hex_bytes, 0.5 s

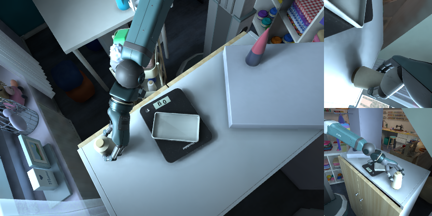R -242 577 126, -72 64 -25, 33 -1 -95, 46, tips 15 17 124, 21 78 126, 4 78 125. Camera 1760, -11 92 38, 99 12 0

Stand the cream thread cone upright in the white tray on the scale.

68C7DA639800800800AE5800800800800800800800800800
